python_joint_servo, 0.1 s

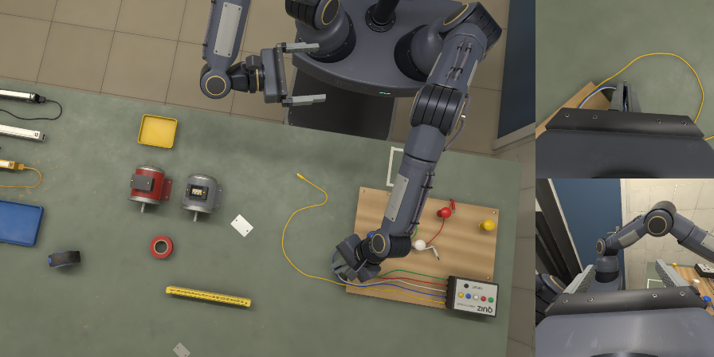R joints 26 9 5 113 47 107 47, 290 -159 1151, -30 95 -7, 95 30 5, 110. L joints -28 70 -40 58 50 43 119, 704 10 872, 38 -35 -86, -69 -73 0, 6. Torso joints 496. Base. Camera 674 -182 2056, -14 -4 -99, -21 98 -1
right.servo_j([0.459, 0.151, 0.089, 1.968, 0.818, 1.875, 0.822])
right.gripper.move(0.110)
left.servo_j([-0.497, 1.228, -0.692, 1.007, 0.870, 0.749, 2.084])
left.gripper.move(0.006)
torso.move(0.496)
base.move(0.000, 0.000, 0.000)

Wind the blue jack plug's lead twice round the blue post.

left.servo_j([-0.475, 1.276, -0.692, 0.913, 0.884, 0.737, 2.138])
left.gripper.move(0.000)
